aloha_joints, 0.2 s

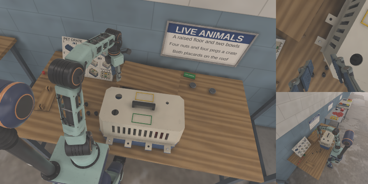R joints -14 14 -25 97 6 71 34, 482 -57 346, 0 -1 -100, -72 -70 1, 47. Torso joints 314. Base. Camera -223 -269 1192, 58 6 -81, 17 -98 5
[-0.249, 0.247, -0.441, 1.686, 0.102, 1.235, 0.585, 0.34, 0.314, 0.000, 0.000, 0.000]

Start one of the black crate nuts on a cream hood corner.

[-0.330, 0.298, -0.427, 1.677, 0.123, 1.188, 0.524, 0.34, 0.314, 0.000, 0.000, 0.000]
